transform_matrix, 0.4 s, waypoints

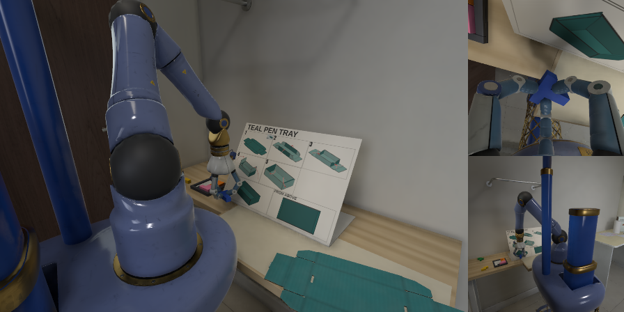R 350 228 57, 1 -1 -100, -4 -100 1, 21, tips 0 -21 133, 16 9 133, -14 8 132. Base. Camera -40 -386 439, 55 77 -32, 80 -59 -3
matrix: 0.999 -0.039 0.006 0.350 -0.039 -0.999 -0.009 0.228 0.006 0.009 -1.000 0.057; gripper: 0.021; thumb: 0.000 -0.021 0.133; index: 0.016 0.009 0.133; middle: -0.014 0.008 0.132
base: 0.000 0.000 0.000

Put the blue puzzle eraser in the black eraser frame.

matrix: 0.984 0.176 0.007 0.367 0.176 -0.984 0.000 0.391 0.007 0.001 -1.000 0.054; gripper: 0.006; thumb: 0.000 -0.017 0.130; index: 0.009 0.003 0.128; middle: -0.008 0.005 0.128
